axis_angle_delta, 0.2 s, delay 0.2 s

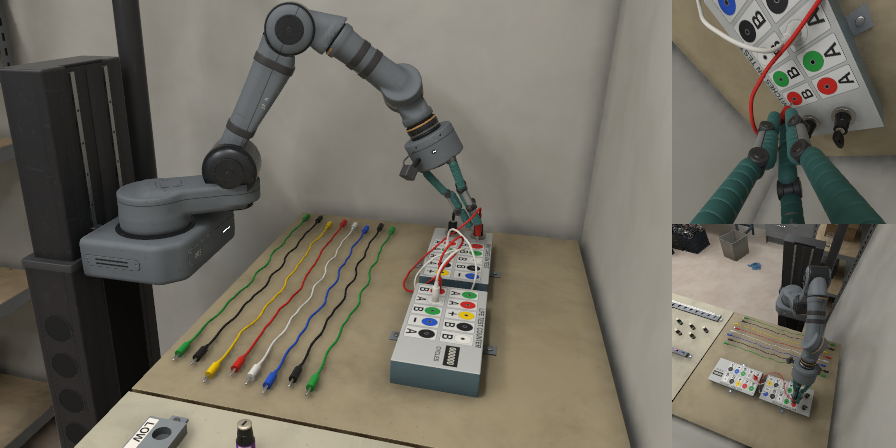R 664 180 919, 52 2 -85, -85 -11 -52, 9. Base. Camera 670 -971 1340, -23 90 -36, 97 25 1

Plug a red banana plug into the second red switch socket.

position: 0.0 0.1 -1.6; rotation: 0.98 -0.17 -0.06 0.3; gripper: 0.0
